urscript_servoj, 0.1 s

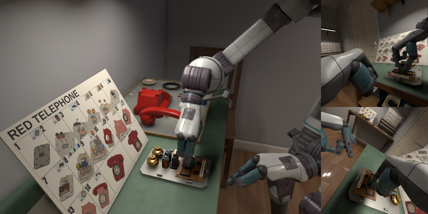R joints 47 29 -47 105 41 -62 4, 645 11 39, 4 7 -100, 68 73 7, 0, tips 21 48 152, 25 72 154, 9 56 78. L joints -2 14 -8 121 -4 -23 42, 575 148 45, 61 -37 -70, -79 -24 -57, 0, tips 29 -54 100, 26 -59 153, 8 -54 93. Torso joints 523. Base. Camera 924 523 503, -31 -84 -44, -94 34 1
servoj([0.8195, 0.5079, -0.8276, 1.8312, 0.7191, -1.0834, 0.0629]) # right
rq_move(255) # right
set_thumb([0.021, 0.048, 0.152]) # right
set_index([0.025, 0.072, 0.154]) # right
set_middle([0.009, 0.056, 0.078]) # right
servoj([-0.0396, 0.2521, -0.1479, 2.1131, -0.0762, -0.4081, 0.7352]) # left
rq_move(255) # left
set_thumb([0.029, -0.054, 0.100]) # left
set_index([0.026, -0.059, 0.153]) # left
set_middle([0.008, -0.054, 0.093]) # left
set_torso([0.523])
set_base([0.000, 0.000, 0.0000])

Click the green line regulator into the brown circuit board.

servoj([0.8202, 0.5027, -0.8338, 1.8154, 0.7162, -1.0798, 0.0557]) # right
set_thumb([0.027, 0.087, 0.131]) # right
set_index([0.032, 0.033, 0.133]) # right
servoj([-0.0305, 0.2542, -0.1481, 2.1147, -0.0734, -0.4139, 0.7357]) # left
set_thumb([0.030, -0.055, 0.100]) # left
set_index([0.026, -0.060, 0.154]) # left
set_torso([0.522])
set_base([0.000, 0.000, -0.0002])
